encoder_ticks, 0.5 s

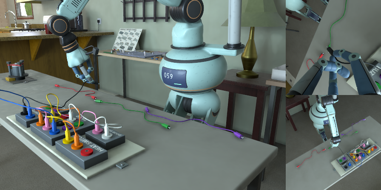R joints 18 47 87 -1 65 -17, 406 -156 829, -44 9 -89, 90 0 -44, 15, tips 0 28 103, 9 3 144, -9 3 144. Torso joints 271. Base. Camera 977 730 1068, -67 -68 -28, -71 70 -1
2254,2583,3035,2040,2789,1855,15,0,28,103,9,3,144,-9,3,144,271,0,0,2048

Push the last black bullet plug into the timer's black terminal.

2217,2406,3219,2170,2560,1826,11,0,28,102,-6,2,136,6,1,137,271,0,0,2048
